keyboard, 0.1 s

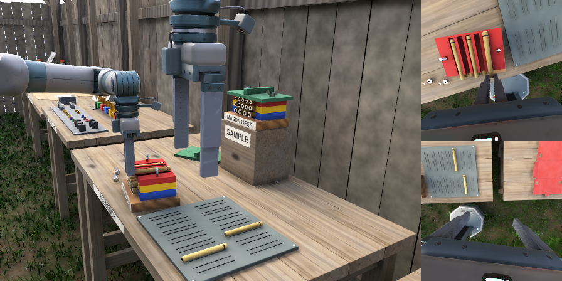R -23 174 536, 0 100 0, 35 0 -94, 128. L -235 390 1023, 0 100 0, 35 0 -94, 12. Base. Camera 495, 1 28 96, 100 -2 0

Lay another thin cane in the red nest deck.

L> f5 w1 x5
